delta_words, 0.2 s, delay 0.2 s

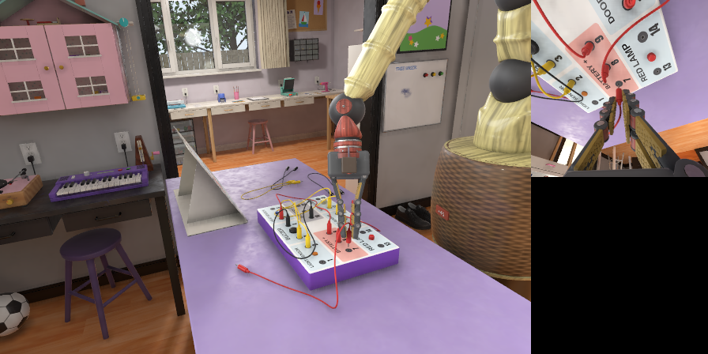R 168 382 671, -5 92 -38, 99 -1 -17, 10. Base. Camera 490, -2 34 94, 100 6 0

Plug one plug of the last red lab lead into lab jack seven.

R right 0 tipaway 0 close 5 B500500500
